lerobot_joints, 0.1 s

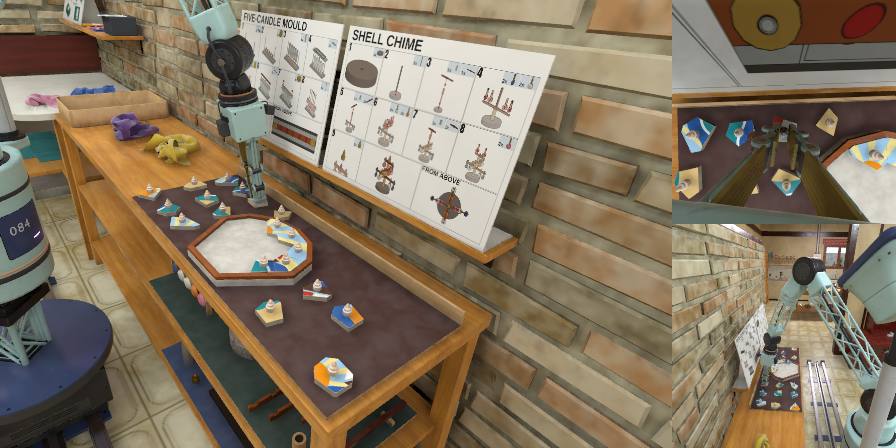R joints -9 35 120 14 17 -39, 715 128 52, 13 9 -99, 56 -83 0, 15. Torso joints 22. Base. Camera 975 -872 522, -4 88 -48, 99 8 7
{"j1.pos": -8.7, "j2.pos": 35.2, "j3.pos": 120.2, "j4.pos": 14.0, "j5.pos": 16.7, "j6.pos": -38.8, "grip.pos": 9, "t1.pos": 22.2, "forward.pos": 0.0, "left.pos": 0.0, "turn_left.pos": 0.0}

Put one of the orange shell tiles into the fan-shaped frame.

{"j1.pos": -8.5, "j2.pos": 33.1, "j3.pos": 119.6, "j4.pos": 11.9, "j5.pos": 19.2, "j6.pos": -36.1, "grip.pos": 0, "t1.pos": 22.4, "forward.pos": -0.1, "left.pos": 0.1, "turn_left.pos": 0.0}
